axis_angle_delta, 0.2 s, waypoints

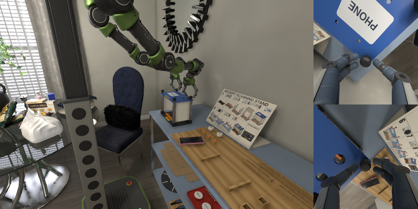R 655 -25 235, 13 -13 -98, 69 -70 18, 33, tips 0 -26 145, 12 24 146, -12 24 146. L 691 224 235, 9 -18 -98, -42 88 -20, 33, tips 0 26 145, 12 -25 147, -12 -24 146. Base. Camera -84 -915 582, 42 84 -34, 89 -45 -2

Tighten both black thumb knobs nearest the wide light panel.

right position: -0.1 0.0 0.1; rotation: 0.01 0.02 1.00 37.0; thumb: 0.0 0.0 0.0; index: 0.0 -0.1 0.0; middle: 0.0 0.0 0.0
left position: -0.1 0.0 0.1; rotation: 0.00 0.01 1.00 37.0; gripper: 3.3; thumb: 0.0 0.0 0.0; index: 0.0 0.0 0.0; middle: 0.0 0.0 0.0
base: 0.0 0.0 0.0
